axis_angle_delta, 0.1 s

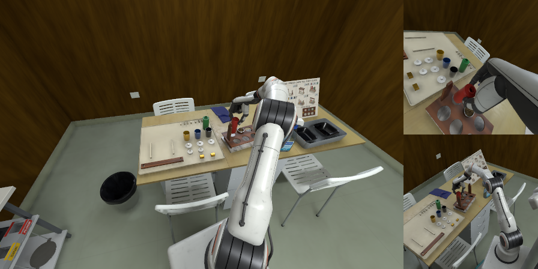R 646 -391 177, -5 17 -98, 95 31 0, 23, tips 21 37 176, 21 97 178, 9 64 89, -14 61 80, -31 59 73. Base. Head -24 43. Camera 17 120 794, 66 -29 -69, -40 -91 0

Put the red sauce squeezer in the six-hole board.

position: 0.0 0.0 -0.7; rotation: -0.60 0.79 0.07 0.4; gripper: 0.8; thumb: 0.1 1.4 -0.3; index: 0.2 -1.5 -0.3; middle: 0.0 0.0 0.0; ring: 0.0 0.0 0.0; little: 0.1 0.0 0.1
base: 0.0 0.0 0.0
head: -0.1 0.0
